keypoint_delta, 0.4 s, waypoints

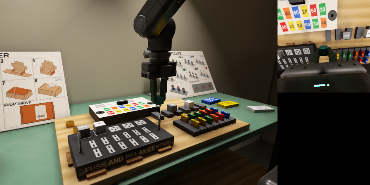R 67 157 540, 0 100 0, 87 0 49, 27. Camera 270, 0 25 97, 100 0 0

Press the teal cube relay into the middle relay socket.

R407502427522501513476501487
